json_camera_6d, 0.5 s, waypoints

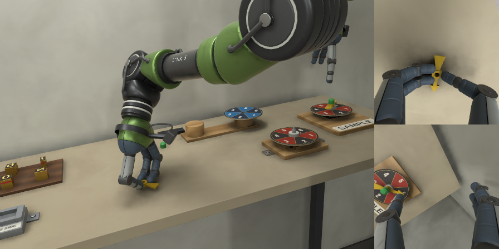R 424 -175 1016, 3 85 53, 10 -53 84, 126, tips 0 -75 146, 12 74 147, -12 74 147. L -91 128 687, 9 94 33, -38 34 -86, 10, tips 0 16 129, 12 -10 131, -12 -10 131. Camera 352, -9 -93 -35
{"right": {"position": [0.424, -0.175, 1.016], "rotation": [-0.995, -0.030, 0.098, 0.099, -0.532, 0.841], "gripper": 0.126, "thumb": [0.000, -0.075, 0.146], "index": [0.012, 0.074, 0.147], "middle": [-0.012, 0.074, 0.147]}, "left": {"position": [-0.091, 0.128, 0.687], "rotation": [0.922, 0.051, -0.385, -0.378, 0.342, -0.861], "gripper": 0.010, "thumb": [0.000, 0.016, 0.129], "index": [0.012, -0.010, 0.131], "middle": [-0.012, -0.010, 0.131]}}

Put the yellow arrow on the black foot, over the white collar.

{"right": {"position": [0.424, -0.175, 1.016], "rotation": [-0.995, -0.028, 0.093, 0.094, -0.532, 0.841], "gripper": 0.126, "thumb": [0.000, -0.075, 0.146], "index": [0.012, 0.074, 0.147], "middle": [-0.012, 0.074, 0.147]}, "left": {"position": [-0.058, 0.058, 0.677], "rotation": [0.868, 0.087, -0.489, -0.488, 0.335, -0.806], "gripper": 0.006, "thumb": [0.000, 0.014, 0.128], "index": [0.012, -0.008, 0.130], "middle": [-0.012, -0.009, 0.130]}}
